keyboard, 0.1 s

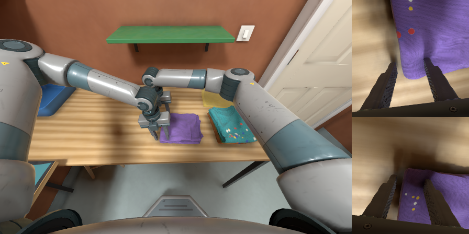R -70 529 466, 13 99 0, 99 -13 0, 50. L -72 530 322, 13 99 0, 99 -13 0, 50. Base. Head 0 49. Camera 556, 0 75 66, 100 0 0

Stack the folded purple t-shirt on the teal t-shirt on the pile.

R> f1 L> f1 s1
